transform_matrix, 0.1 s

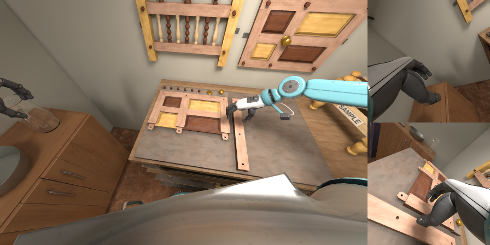R 403 -325 111, 1 3 -100, 49 87 4, 55, tips 15 12 124, 21 82 126, 4 81 126. L 470 421 286, 21 2 -98, -97 -10 -21, 54, tips 15 -12 125, 21 -81 126, 4 -82 125. Base. Head -11 55. Camera 115 -14 567, 56 -11 -82, -20 -98 0
right matrix: -0.870 0.492 0.015 0.403 0.492 0.870 0.032 -0.325 0.003 0.035 -0.999 0.111; gripper: 0.055; thumb: 0.015 0.012 0.124; index: 0.021 0.082 0.126; middle: 0.004 0.081 0.126
left matrix: 0.100 -0.973 0.207 0.470 -0.995 -0.098 0.022 0.421 -0.001 -0.208 -0.978 0.286; gripper: 0.054; thumb: 0.015 -0.012 0.125; index: 0.021 -0.081 0.126; middle: 0.004 -0.082 0.125
base: 0.000 0.000 0.000
head: -0.199 0.961

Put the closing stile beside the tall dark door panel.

right matrix: -0.926 0.377 -0.002 0.392 0.377 0.926 0.012 -0.351 0.006 0.011 -1.000 0.083; thumb: 0.015 0.011 0.124; middle: 0.004 0.082 0.126
left matrix: 0.100 -0.973 0.207 0.470 -0.995 -0.098 0.023 0.421 -0.002 -0.208 -0.978 0.286; thumb: 0.015 -0.011 0.125; index: 0.021 -0.082 0.126
head: -0.196 0.961
